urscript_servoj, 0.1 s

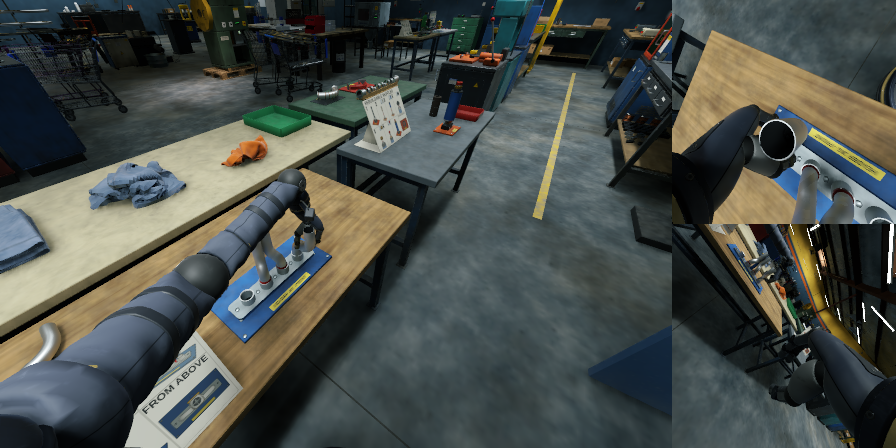R joints -5 116 -79 79 44 84 6, 260 -620 993, 53 9 -84, 44 82 36, 44, tips 15 17 124, 24 76 126, 6 76 125, -10 41 66, -21 39 59. L joints 58 15 -38 50 45 -89 -35, 642 206 877, -28 37 -89, -54 71 46, 24, tips 15 -28 124, 23 -67 125, 6 -68 125, -10 -42 56, -22 -41 51. Torso joints 731. Base. Head 10 42. Camera 133 13 1449, 73 13 -67, 17 -99 0
servoj([-0.0892, 2.0299, -1.3800, 1.3753, 0.7675, 1.4724, 0.1092]) # right
rq_move(137) # right
set_thumb([0.015, 0.017, 0.124]) # right
set_index([0.024, 0.076, 0.126]) # right
set_middle([0.006, 0.076, 0.125]) # right
set_ring([-0.010, 0.041, 0.066]) # right
set_little([-0.021, 0.039, 0.059]) # right
servoj([1.0162, 0.2608, -0.6655, 0.8762, 0.7881, -1.5558, -0.6154]) # left
rq_move(192) # left
set_thumb([0.015, -0.028, 0.124]) # left
set_index([0.023, -0.067, 0.125]) # left
set_middle([0.006, -0.068, 0.125]) # left
set_ring([-0.010, -0.042, 0.056]) # left
set_little([-0.022, -0.041, 0.051]) # left
set_torso([0.731])
set_base([0.000, 0.000, 0.0000])
set_head([0.1720, 0.7333])

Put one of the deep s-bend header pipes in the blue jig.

servoj([-0.0892, 2.0313, -1.3798, 1.3777, 0.7676, 1.4711, 0.1084]) # right
set_index([0.023, 0.077, 0.126]) # right
servoj([1.0089, 0.2807, -0.6762, 0.8998, 0.8251, -1.5750, -0.7642]) # left
rq_move(231) # left
set_thumb([0.020, -0.068, 0.105]) # left
set_index([0.021, -0.046, 0.117]) # left
set_middle([0.005, -0.048, 0.116]) # left
set_little([-0.021, -0.041, 0.051]) # left
set_base([0.000, 0.000, 0.0002])
